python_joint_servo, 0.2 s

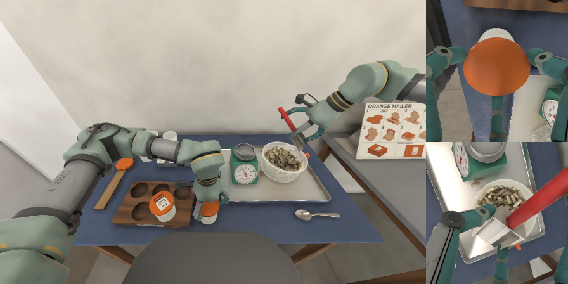R joints 125 59 -120 97 -83 74 -126, 539 -300 1048, 27 38 -89, 73 -68 -7, 88, tips 0 -11 147, 67 40 145, -53 42 145. L joints 86 16 -92 123 -131 110 102, 354 16 878, 1 1 -100, 86 51 1, 82, tips 0 49 146, 44 -24 146, -42 -23 146. Torso joints 324. Base. Head 0 40. Camera 111 -2 1368, 76 0 -65, 0 -100 0
right.servo_j([2.186, 1.026, -2.098, 1.694, -1.448, 1.295, -2.195])
right.gripper.move(0.088)
right.move_thumb(0.000, -0.011, 0.147)
right.move_index(0.067, 0.040, 0.145)
right.move_middle(-0.053, 0.042, 0.145)
left.servo_j([1.494, 0.286, -1.599, 2.145, -2.290, 1.921, 1.772])
left.gripper.move(0.082)
left.move_thumb(0.000, 0.049, 0.146)
left.move_index(0.044, -0.024, 0.146)
left.move_middle(-0.042, -0.023, 0.146)
torso.move(0.324)
base.move(0.000, 0.000, 0.000)
head.move(0.000, 0.699)

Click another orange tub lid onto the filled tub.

right.servo_j([2.188, 1.029, -2.098, 1.697, -1.449, 1.295, -2.194])
right.gripper.move(0.074)
right.move_thumb(0.000, 0.012, 0.133)
right.move_index(0.066, 0.031, 0.146)
right.move_middle(-0.048, 0.021, 0.147)
left.servo_j([1.540, 0.284, -1.558, 2.152, -2.238, 1.952, 1.762])
left.gripper.move(0.090)
left.move_thumb(0.000, 0.054, 0.146)
left.move_index(0.048, -0.027, 0.146)
left.move_middle(-0.047, -0.026, 0.146)
head.move(0.001, 0.699)
